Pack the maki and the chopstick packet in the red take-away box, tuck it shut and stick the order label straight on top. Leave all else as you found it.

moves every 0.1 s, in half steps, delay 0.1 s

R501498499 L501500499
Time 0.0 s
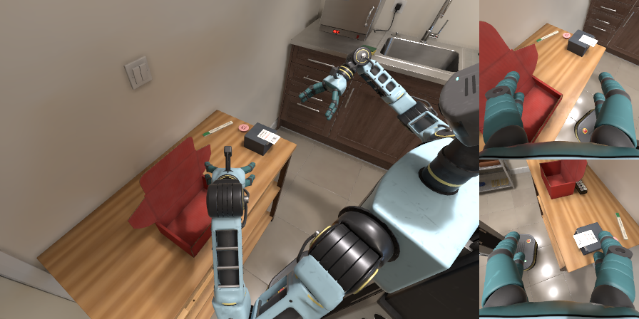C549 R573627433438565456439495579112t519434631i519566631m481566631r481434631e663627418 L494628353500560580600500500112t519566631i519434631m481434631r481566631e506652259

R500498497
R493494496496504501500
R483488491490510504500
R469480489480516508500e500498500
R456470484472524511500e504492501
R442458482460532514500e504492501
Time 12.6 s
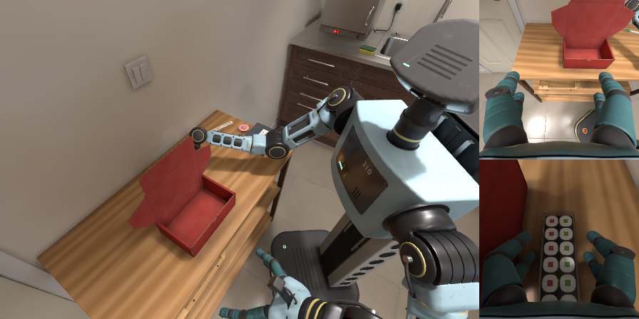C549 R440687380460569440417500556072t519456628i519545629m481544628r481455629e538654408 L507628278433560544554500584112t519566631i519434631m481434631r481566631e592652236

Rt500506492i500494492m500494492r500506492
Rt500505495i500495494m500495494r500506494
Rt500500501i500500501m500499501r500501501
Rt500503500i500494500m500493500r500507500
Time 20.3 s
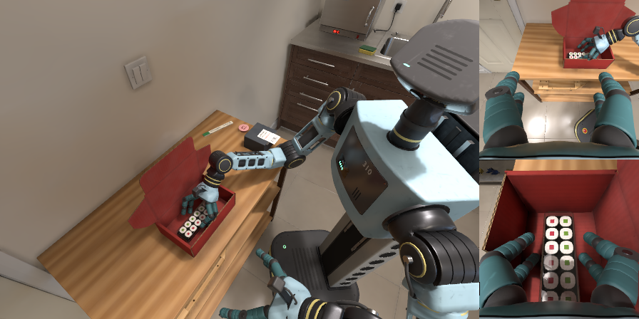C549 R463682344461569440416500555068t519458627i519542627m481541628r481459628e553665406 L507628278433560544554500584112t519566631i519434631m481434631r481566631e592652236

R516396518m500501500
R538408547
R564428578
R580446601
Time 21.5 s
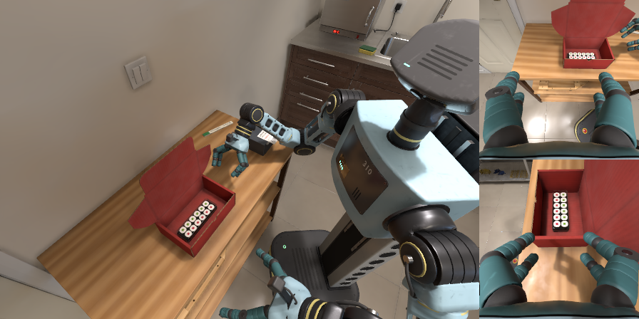C549 R491661386459569440417499556068t519458627i519542627m481542628r481458628e576668429 L507628279433560544554499584112t519566631i519434631m481434631r481566631e592652236

R501544640501508499500e538492530
R481546640501510499500e516490527
R463542639503512497500
R450536637503514497500
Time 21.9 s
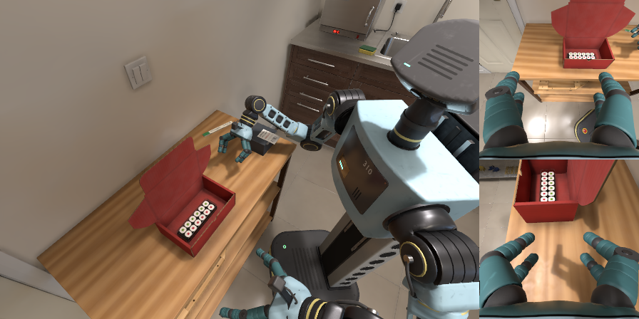C549 R491667408457569442419500559068t519458627i519542627m481542628r481458628e580667433 L507628279433560544554500584112t519566631i519434631m481434631r481566631e592652236

R442526637504516499500
R439518637503518500500
R438514636503518500500
R439510637503518500500
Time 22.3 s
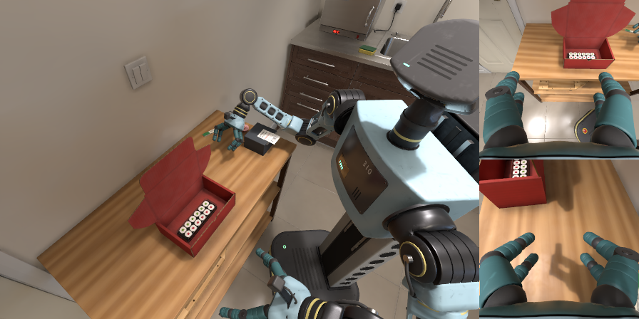C549 R482672429454570446424501565068t519458627i519542627m481542628r481458628e574662440 L507628279433560544554500584112t519566631i519434631m481434631r481566631e592652236

R442514637503518500500
R449520639503520500500
R457534636503520500500
R466554630504522499500
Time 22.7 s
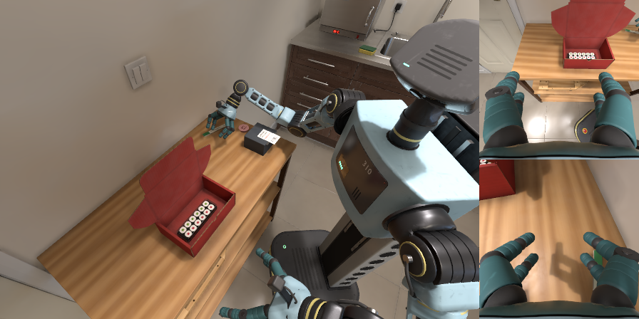C549 R473674451450571450430501571068t519458627i519542627m481542628r481458628e565655446 L507628279433560544554500584112t519566631i519434631m481434631r481566631e592652236

R476566612504520499500
R487572586504516499500
R496558555503512500500
R501536530
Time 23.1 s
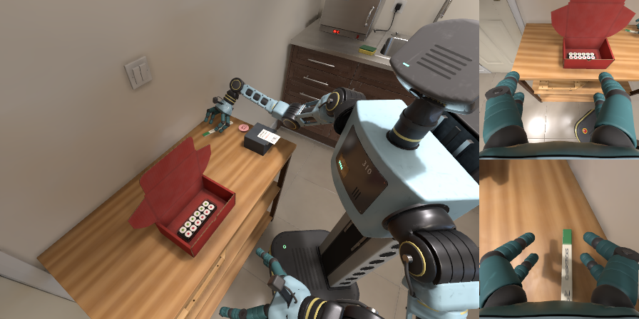C549 R469684469446571455437501577068t519458627i519542627m481542628r481458628e560651449 L507628279433560544554500584112t519566631i519434631m481434631r481566631e592652236

hold
R503506503
hold
hold
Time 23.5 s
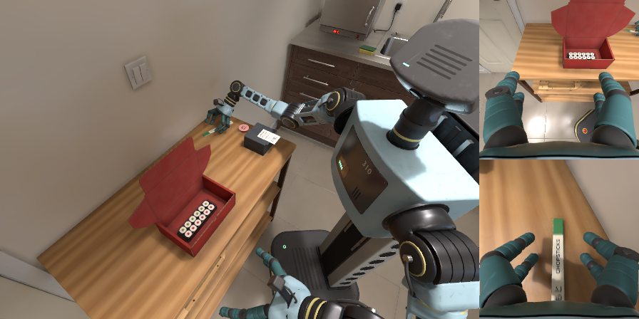C549 R469687471445572457439500579068t519458627i519542627m481542628r481458628e560651449 L507628279433560544554500584112t519566631i519434631m481434631r481566631e592652236

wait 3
R501498499
hold
hold
Rt500510489i500485484m500486484r500514484
Rt500515484
Ri500488486m500488486r500512486
